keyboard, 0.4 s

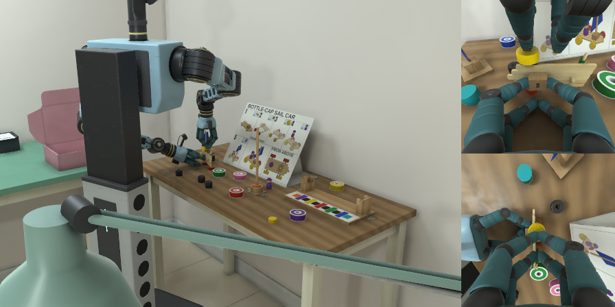R -110 620 2077, -1 100 3, 92 -1 40, 0, tips 18 -4 131, 19 6 131, -19 5 131, -19 -6 131. L -142 691 2069, 84 42 35, 38 0 -92, 21, tips 19 18 130, 19 -19 130, -19 -8 128, -19 8 127. Base. Camera 719, 0 30 95, 100 0 0

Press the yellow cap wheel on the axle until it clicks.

R> d3 r23 s12 k1 e1 l1 thumb 0 -8 3 index 0 9 3 middle 0 8 3 ring 0 -9 3 L> x14 thumb 0 3 1 index 0 -4 2 middle 0 -4 2 ring 0 4 2
